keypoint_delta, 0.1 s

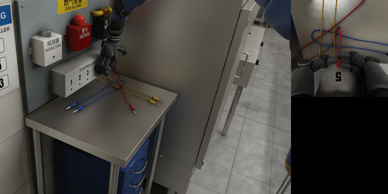R -116 616 1263, -12 99 5, -41 -1 -91, 3, tips 0 -15 159, 15 7 160, -15 13 161. Base. Camera 701, 7 50 86, 99 -13 0

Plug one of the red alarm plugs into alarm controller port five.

R501500500498500495501500503t500510493i500495495m500492494 B500500500
